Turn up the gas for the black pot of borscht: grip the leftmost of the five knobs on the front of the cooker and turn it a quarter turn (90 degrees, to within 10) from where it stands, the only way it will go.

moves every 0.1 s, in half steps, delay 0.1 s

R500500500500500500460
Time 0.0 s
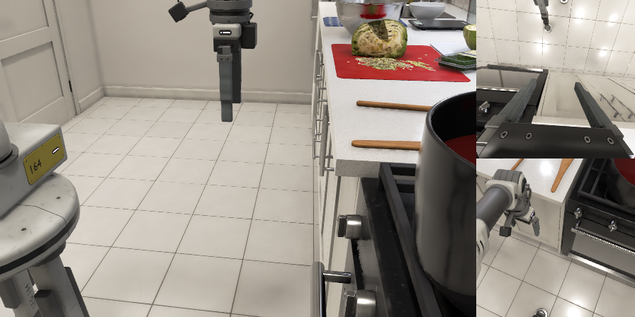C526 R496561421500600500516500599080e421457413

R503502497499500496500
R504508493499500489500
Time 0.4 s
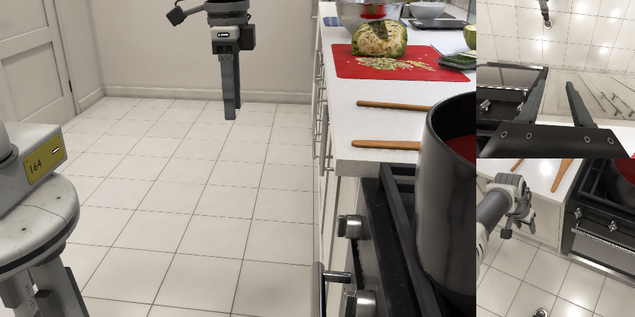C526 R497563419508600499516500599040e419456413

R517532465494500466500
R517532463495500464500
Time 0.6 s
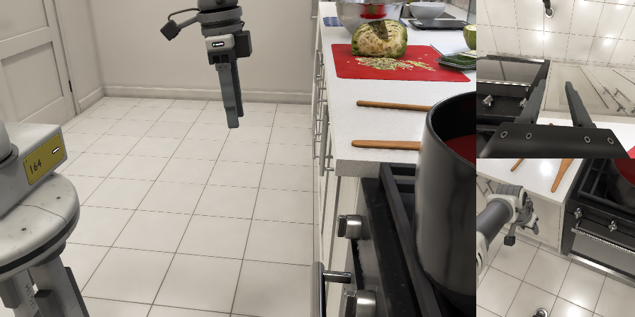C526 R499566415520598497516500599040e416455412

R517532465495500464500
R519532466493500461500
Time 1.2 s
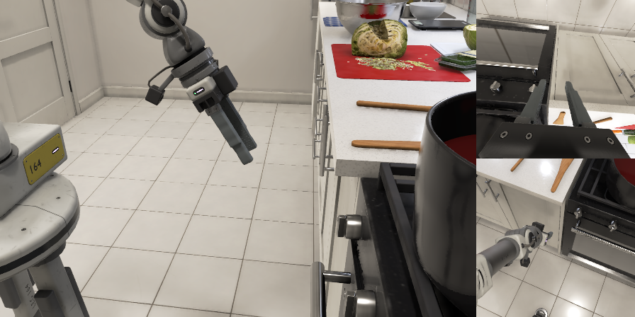C526 R505576405555583491516500599040e417456419

R521524466495500462500e552534573
R522522462493500461500e566544558
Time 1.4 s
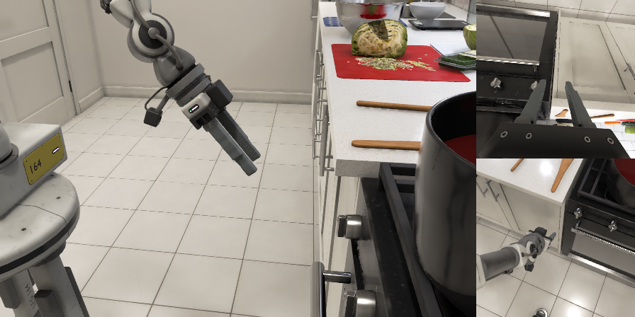C526 R507579401566574490516499599040e423460427

R522524462493500461500
R523524465493500461500
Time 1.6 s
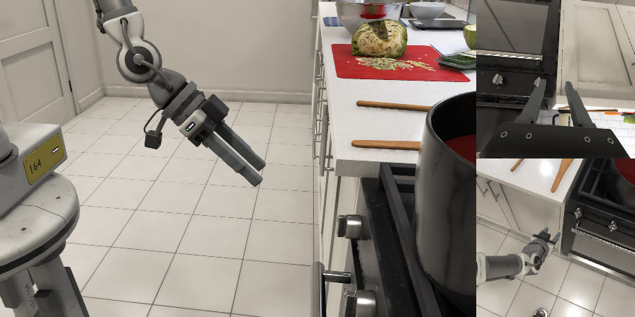C526 R509582397576564488516499599040e431465432

R523524465493502461500
R525522467493500463500
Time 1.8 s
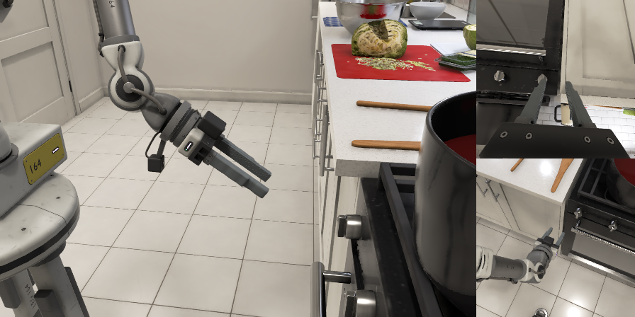C526 R511584394584553486516500599040e441474436

R527522467493500463500
R527520467493500461500
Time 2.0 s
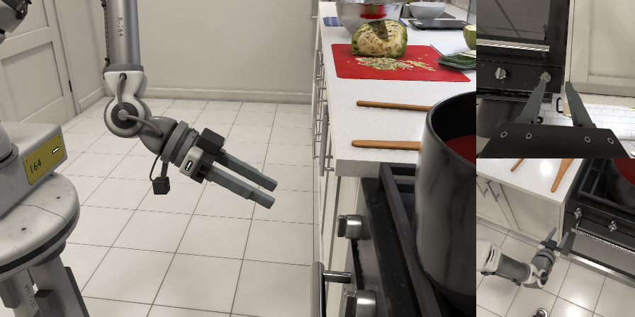C526 R514586390590541485516500599040e450484437

R528518470495500462500
R532516471495500462500e567608494
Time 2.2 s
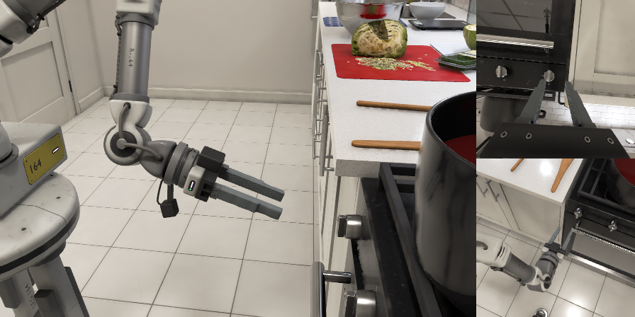C526 R517588387595528484516500599040e459495437

R533512475495500464500
R531504485494498468500
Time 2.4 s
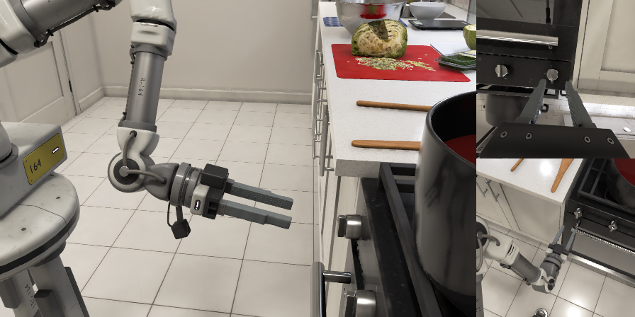C526 R520590384598515484516500599040e464506436

R523500489495500472500
R516498496497500481500
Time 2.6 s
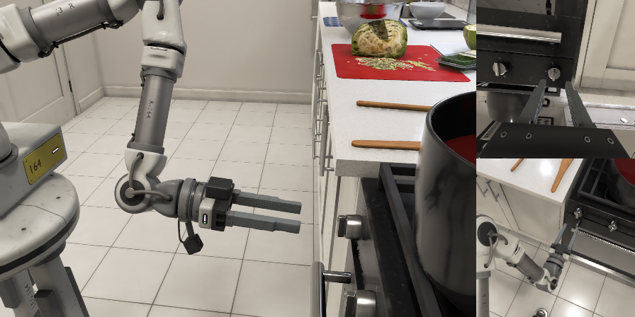C526 R523590383599504484516500599040e468513434

R507498498499500489500
hold
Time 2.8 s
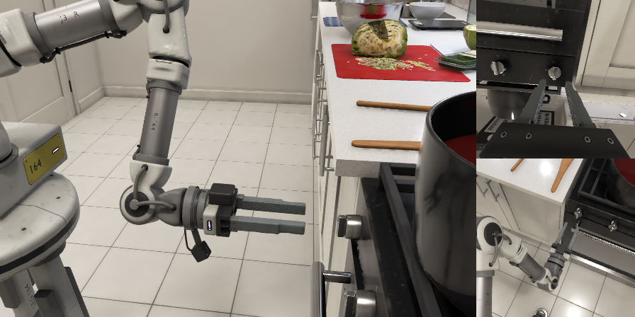C526 R524590382599500484516500599040e469515434

hold
hold
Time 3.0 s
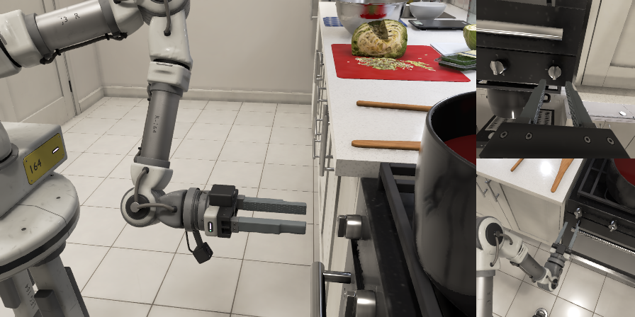C526 R524590382599500484516500599040e469515434

R513502497500500500486
R526504494
R537506491
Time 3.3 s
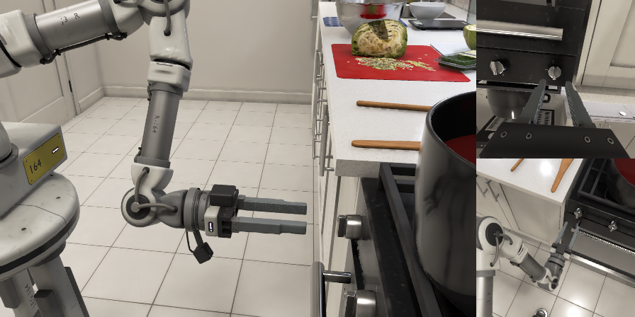C526 R526590382599499484516500599030e469516433

R544508488
R544506488
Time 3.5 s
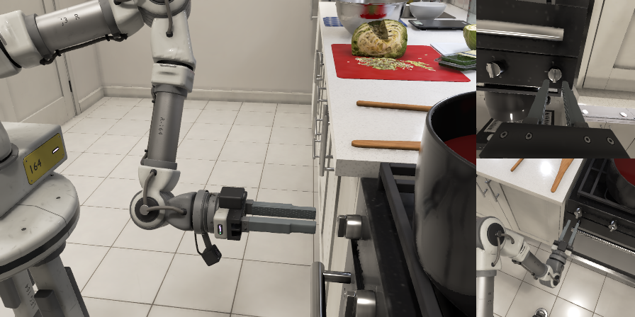C526 R530591381599499484516500599026e469516432

R537504493
R526502496
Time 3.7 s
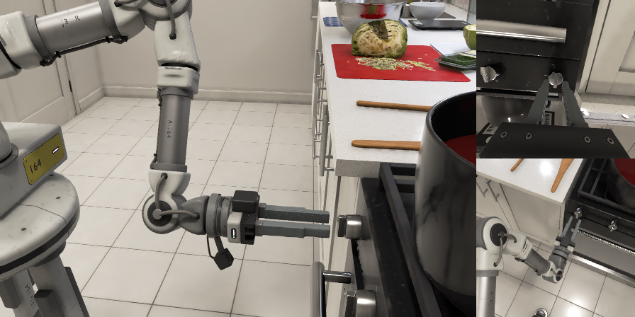C526 R535591380599499484516500599026e470517431

R517500498
hold
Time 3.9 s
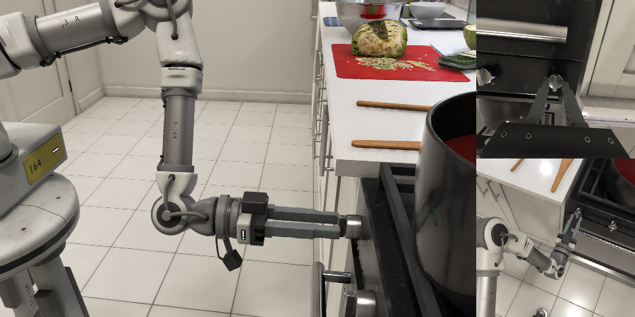C526 R537592380599499484516500599026e470517431

R502500499
hold
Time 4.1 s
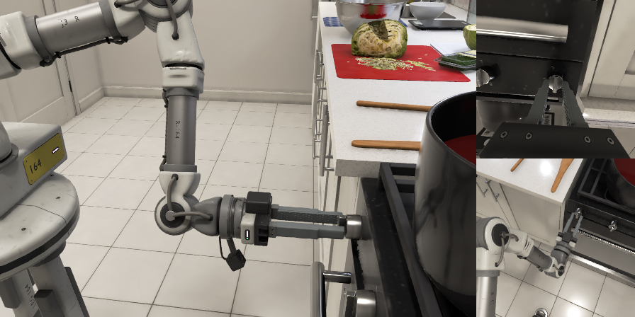C526 R538591379599500484516500599026e470517431

hold
R500500500500500500474
hold
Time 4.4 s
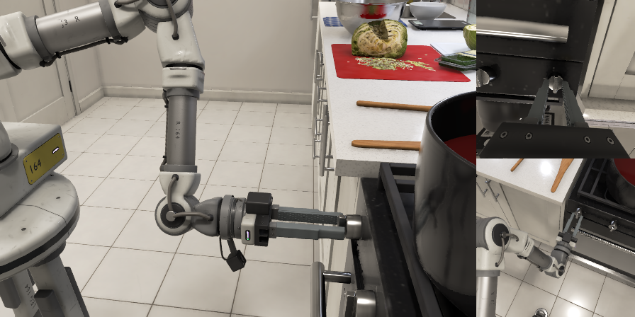C526 R538592379599500484516500599026e470517431

hold
hold
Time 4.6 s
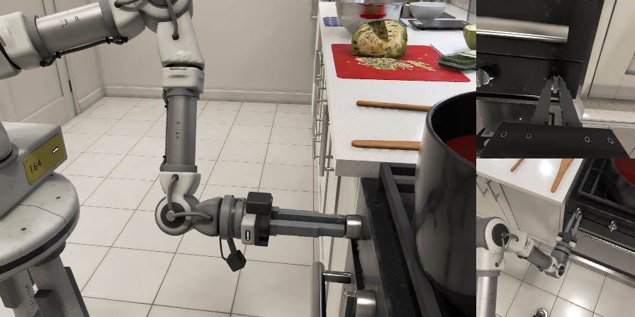C526 R538592379599500484516500599009e470517431

R500500500504500501500
R500500500521500497500
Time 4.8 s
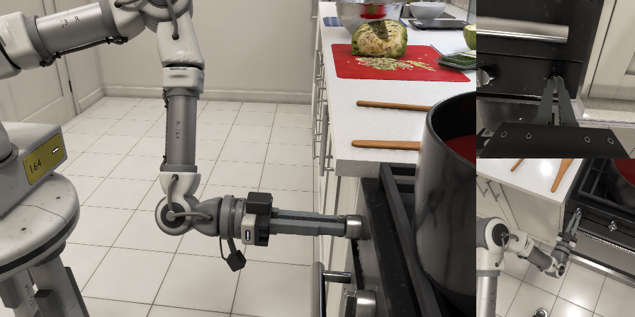C526 R538592379599500484516500599009e470517430

R500500500543500492500e502484474
R500500500573500489500
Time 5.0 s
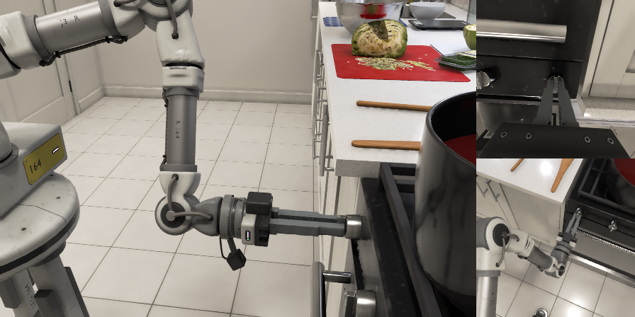C526 R538592379599500484516489598009e470515427

R500500500595500484500
R500500500605500483500
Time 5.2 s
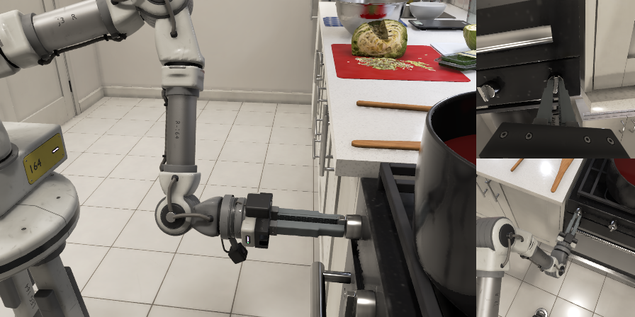C526 R538592379599500484515460590009e470512420

R500500502607500483500e495476420
R500500502607500483500
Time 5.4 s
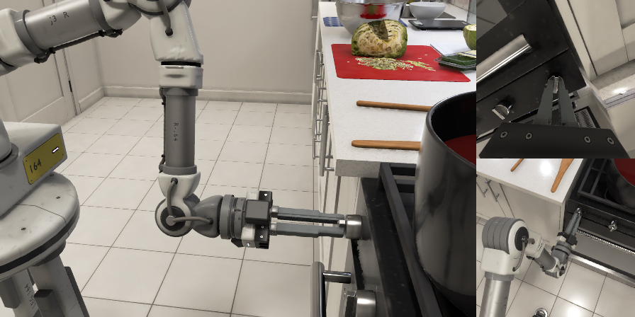C526 R538592379599500484511428568009e470509411

R500500502599500483500
R500500502582498485500
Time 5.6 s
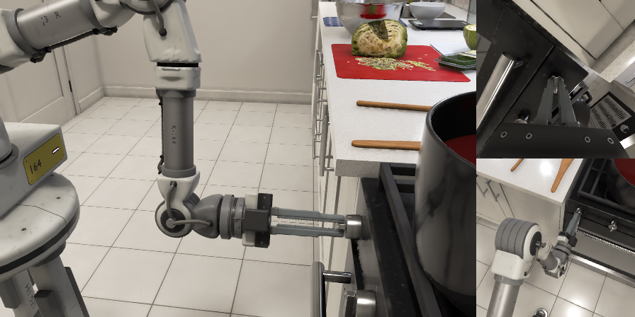C526 R538592379599500483506407536009e469507403

R500500502560498490500
R500498502532498496500e496496483
